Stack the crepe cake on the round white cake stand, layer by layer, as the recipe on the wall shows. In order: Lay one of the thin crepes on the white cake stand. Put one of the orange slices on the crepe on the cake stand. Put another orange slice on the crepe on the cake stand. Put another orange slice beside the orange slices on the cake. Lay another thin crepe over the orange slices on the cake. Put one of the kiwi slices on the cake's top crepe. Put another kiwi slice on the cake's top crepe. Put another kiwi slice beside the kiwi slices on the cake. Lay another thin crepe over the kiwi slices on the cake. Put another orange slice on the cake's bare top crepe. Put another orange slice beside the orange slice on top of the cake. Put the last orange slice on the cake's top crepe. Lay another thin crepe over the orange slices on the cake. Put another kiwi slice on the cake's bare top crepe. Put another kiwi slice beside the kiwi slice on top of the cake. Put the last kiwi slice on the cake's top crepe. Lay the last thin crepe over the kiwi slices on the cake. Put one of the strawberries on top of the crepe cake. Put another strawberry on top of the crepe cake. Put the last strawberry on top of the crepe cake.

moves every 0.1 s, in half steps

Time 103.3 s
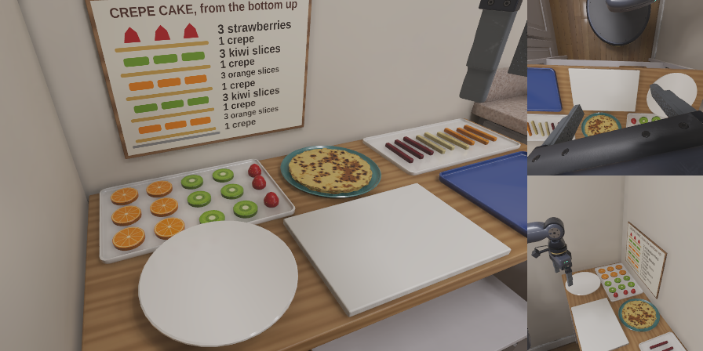C533 R557529332500600500425500434110e581469250

hold
B505500500
B516499500
B531499500
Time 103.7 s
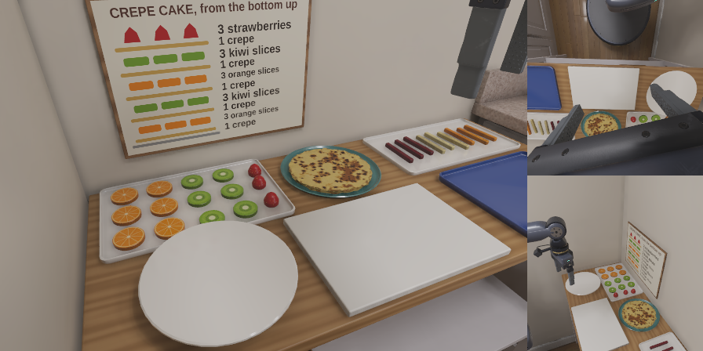C533 R556528334500600501425500434110e579469253

B544498500
B553498500
B556498500
B553498500
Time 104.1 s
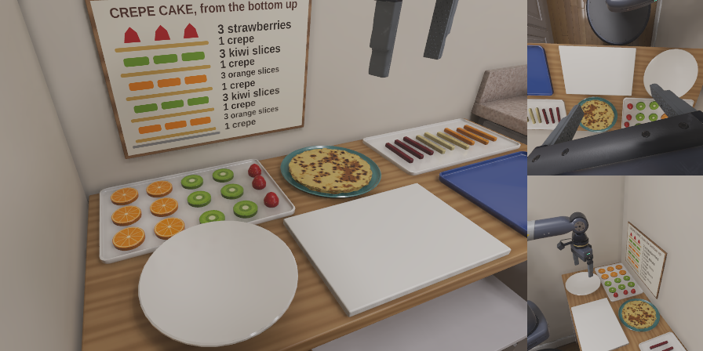C533 R540529354500600500425500434110e566469270

B546498500
B534499500
B520499500
hold
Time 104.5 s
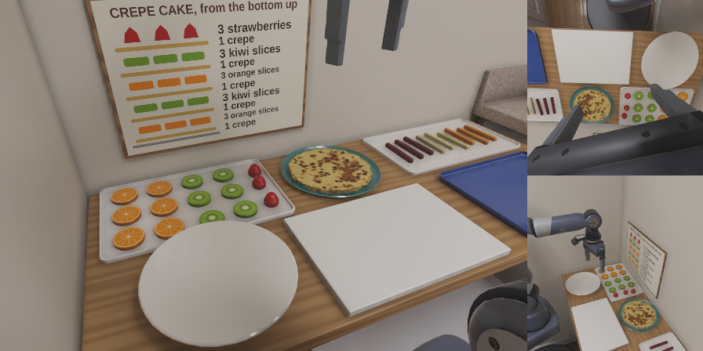C533 R532529364500600500425500434110e556469282

hold
hold
hold
R496520517
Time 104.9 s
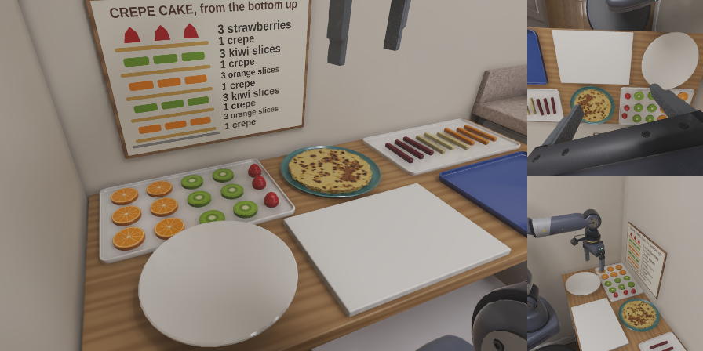C533 R532529364500600500425500434110e556469282

R493542533500502500460
R489562550500506500460
R486572560500510500460
R485580567500514500460
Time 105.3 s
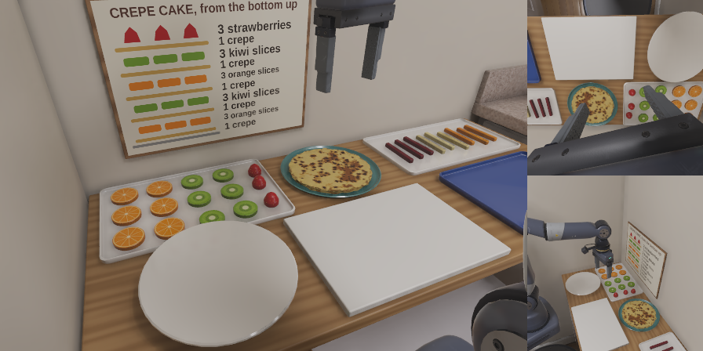C533 R529543375500600500421500438086e553470293

R483580567500516500460
R483580567500514502461
R483580567502514502500
R483582567502516500500
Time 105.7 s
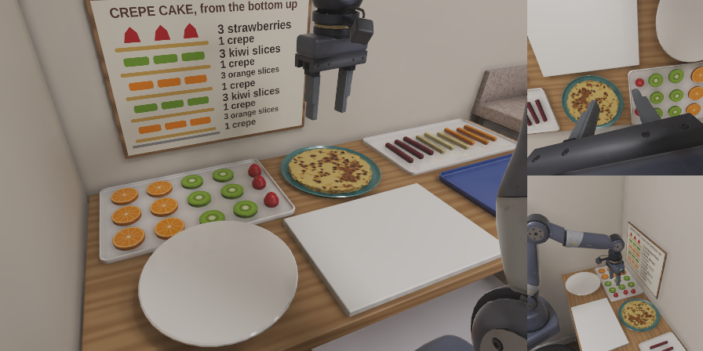C533 R525561390500600500415499448050e548475311

R483580567502514500500
R483580567500514502500
R485580567500514502500
R485580567502514500500
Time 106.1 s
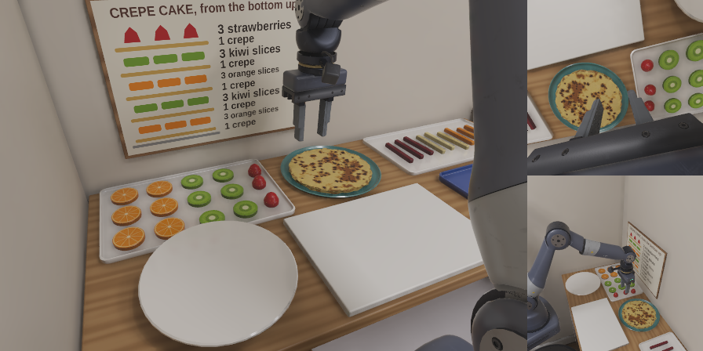C533 R522577403499600499410499456042e543484329

R483578565502516500500
R484574559502516500500
R487570552500514502500
R491554536500514502500
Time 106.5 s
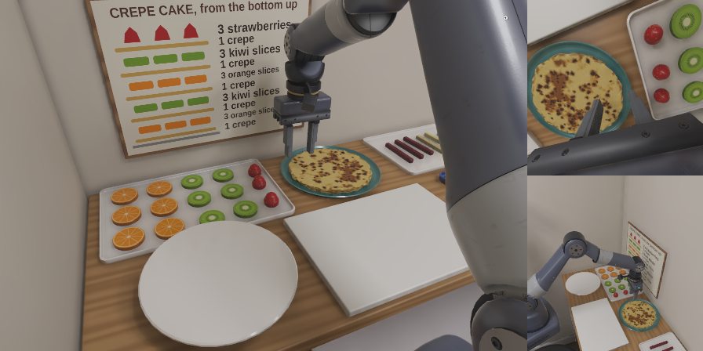C533 R518596417499600499405498468042e539497344

R497540521502514500500
R499520508502508500500
hold
hold
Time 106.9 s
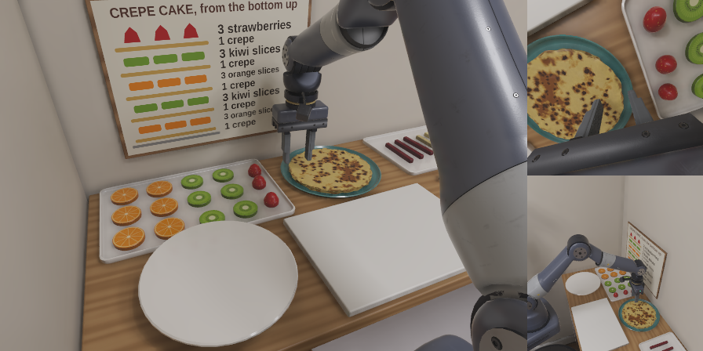C533 R517600419499600499404499473042e538501347

hold
hold
hold
R502498498
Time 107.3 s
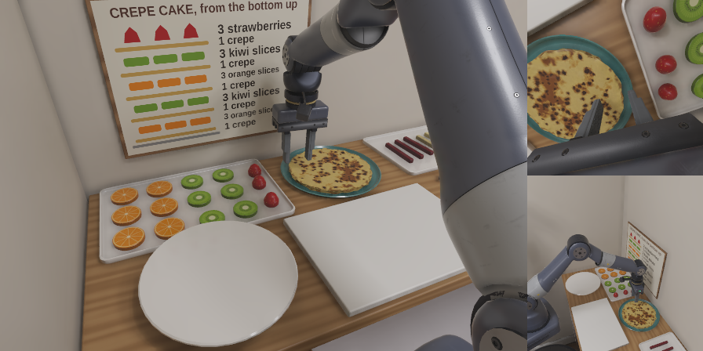C533 R517600419499600499404499473042e539501347

hold
R502498498
hold
hold
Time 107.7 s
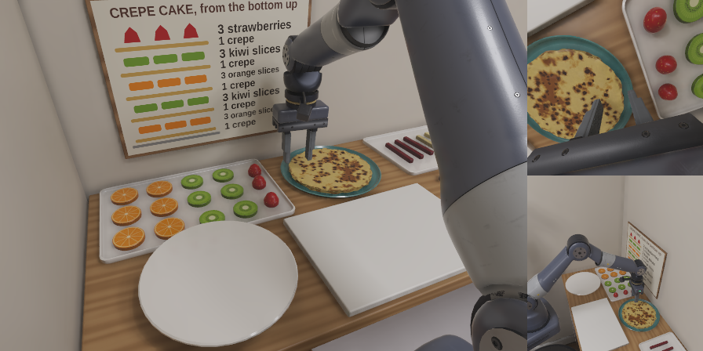C533 R518600419499600499404499473042e539501347

R499510496500500502488
R497524496499500506500
R497534496499500506500
R497538496499500506500
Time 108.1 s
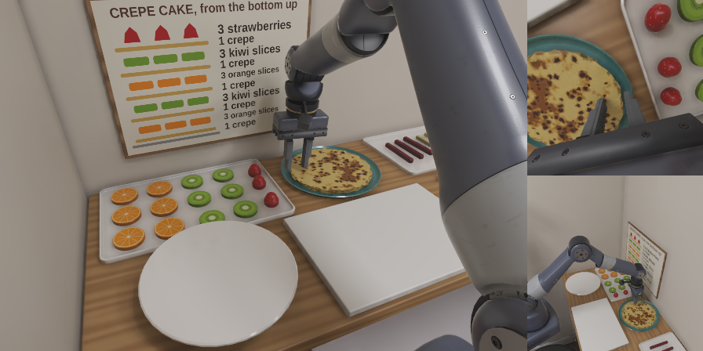C533 R517606418495600499404495473030e539502349

R499530496
R502516500
R504506499
R508506501
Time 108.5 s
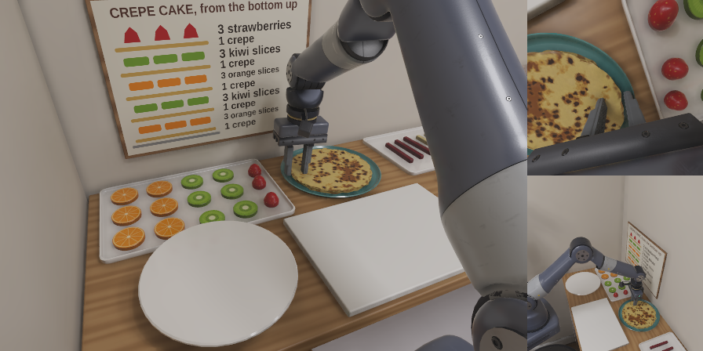C533 R517608419494600499404494473030e539504350

R508508501501500496500
R506508499503500492490
R506508499501500494500
R510508499500500498490
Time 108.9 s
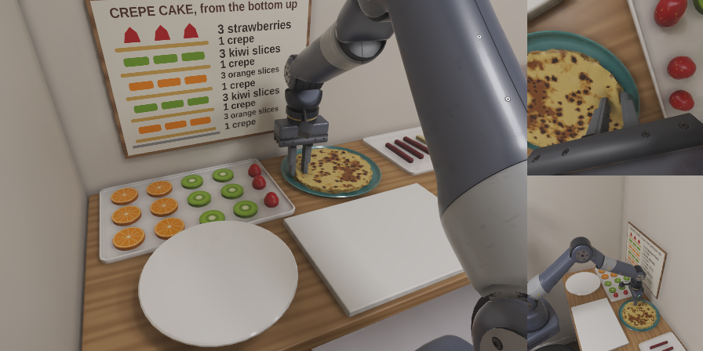C533 R519608419499600500404499473016e538504350

R512506500498500500490
R512506500498500500493
R512506500500500500495
R512506498
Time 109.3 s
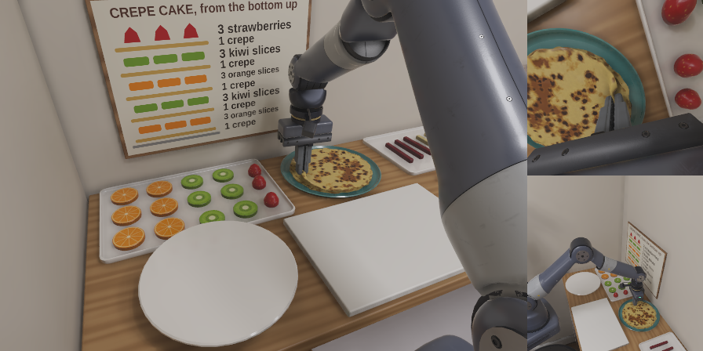C533 R521608420499600500404499473003e539504350

R510506499
hold
hold
hold
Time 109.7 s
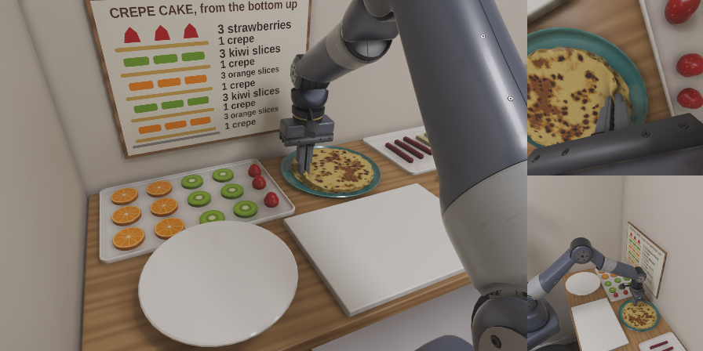C533 R521608420498600500404499473003e540504350

R508494499497500505500
R512480500495500511500
R517470504496500515500
R519466505496500517500
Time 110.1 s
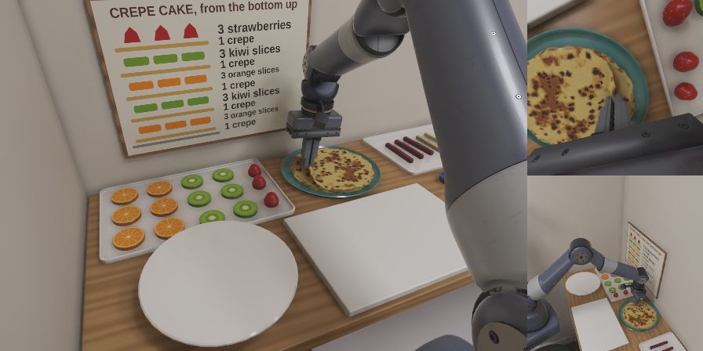C533 R524604421490599497404490473003e543503350

R523466505496500517500
R527466504496500517500
R533466506496500517500
R536466509494500517500
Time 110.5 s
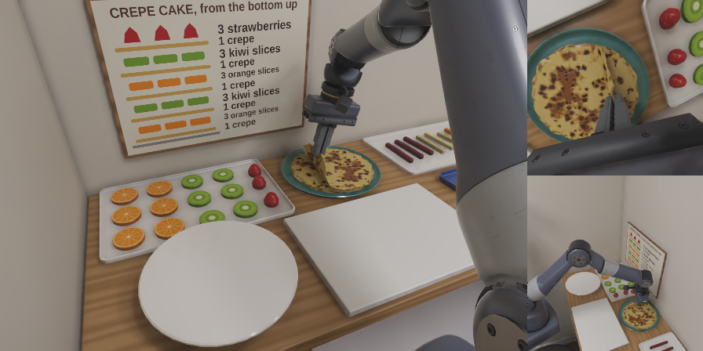C533 R529598422480598495406479473003e550502350

R540464509495500519500
R542464510495500519500
R544462510496500517500
R546460512496500515500
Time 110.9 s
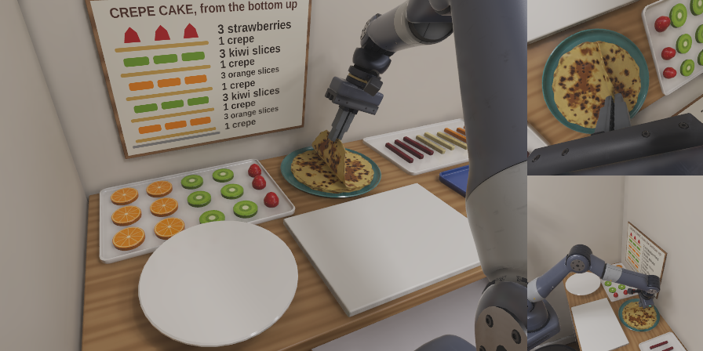C533 R540589425466593490410464475003e558503351

R548458512497500510500
R548456512497500508500
R546452510499500506500
R540450509499500504500
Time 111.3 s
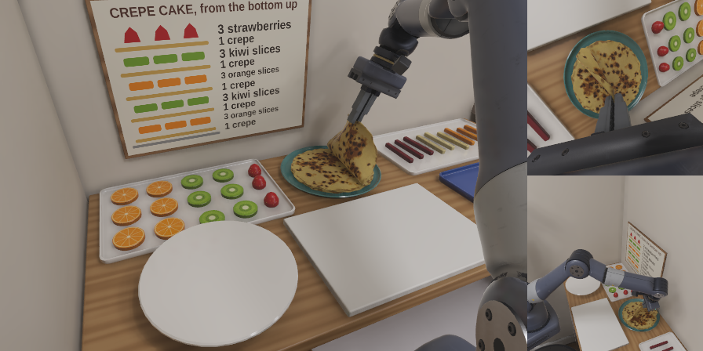C533 R550579428460591489412459475003e564505352

R533446506
R525446505
R517442504
R508444501
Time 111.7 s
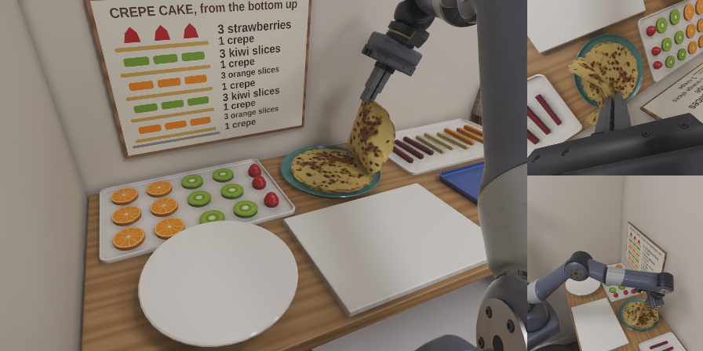C533 R555569429460591488413458475003e567505352

R504448499
R502456498
R500472498
hold
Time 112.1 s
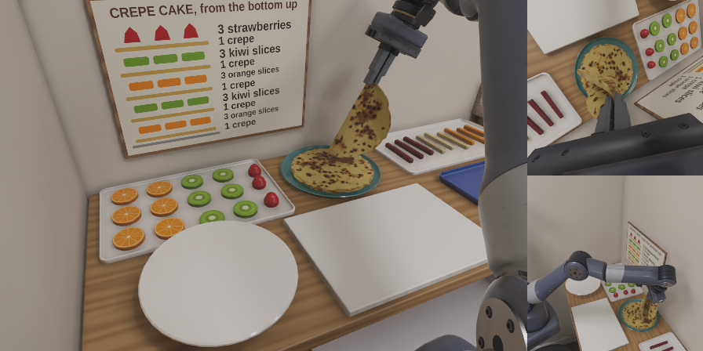C533 R555559429460591488413458475003e567505352

hold
hold
hold
hold
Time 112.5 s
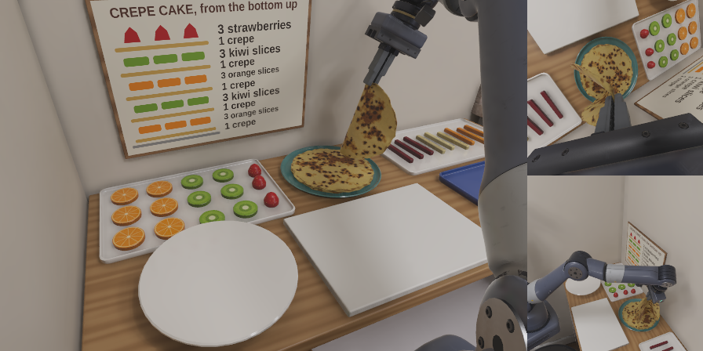C533 R555560429460591488413458475003e567505352

hold
hold
hold
hold
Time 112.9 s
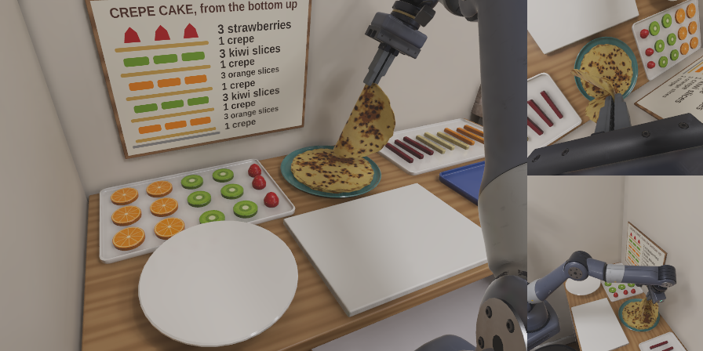C533 R555560429460591488413458475003e567505352

hold
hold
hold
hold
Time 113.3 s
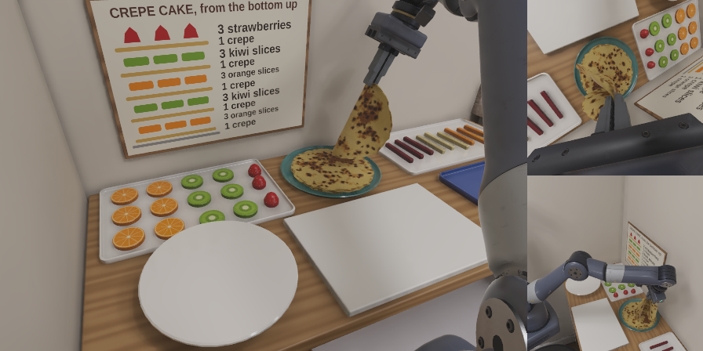C533 R555560429460591488413458475003e567505352

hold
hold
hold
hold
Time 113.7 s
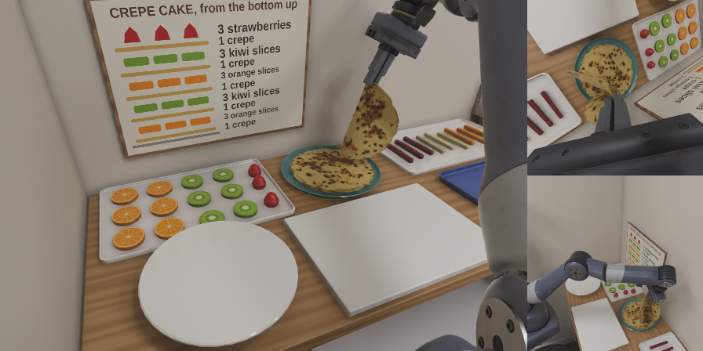C533 R555560429460591488413458475003e567505352

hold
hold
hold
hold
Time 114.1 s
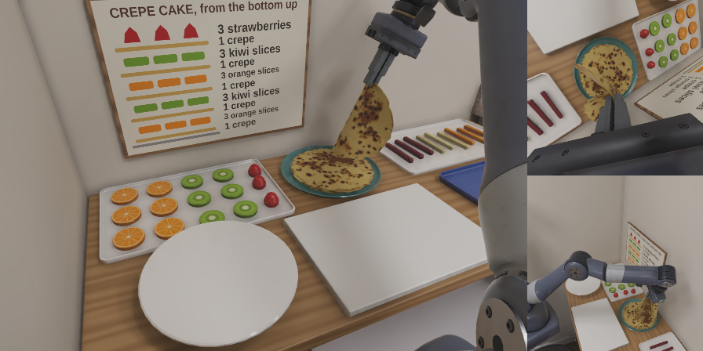C533 R555560429460591488413458475003e567505352

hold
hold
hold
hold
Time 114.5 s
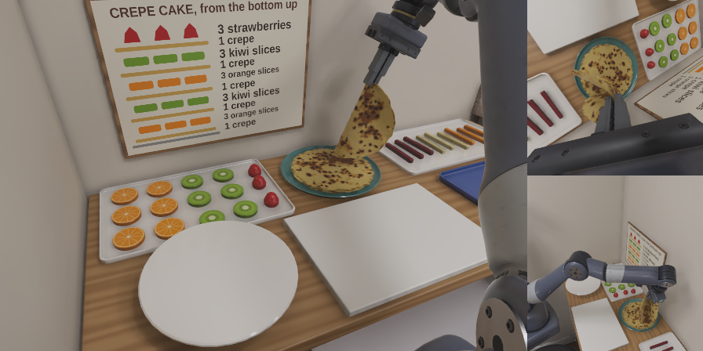C533 R555560429460591488413458475003e567505352

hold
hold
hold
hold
